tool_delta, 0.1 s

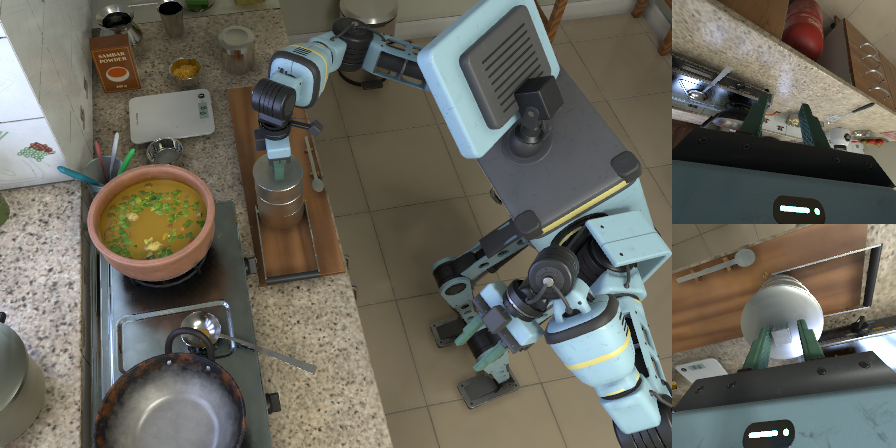R -97 1164 957, 0 100 -1, 18 -1 -98, 37. L 265 1068 475, -49 82 -29, 50 0 -86, 44. Base. Camera 2157, 2 82 57, 100 -3 0

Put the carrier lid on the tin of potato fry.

R500500499500500500501 L500500500 B500500500
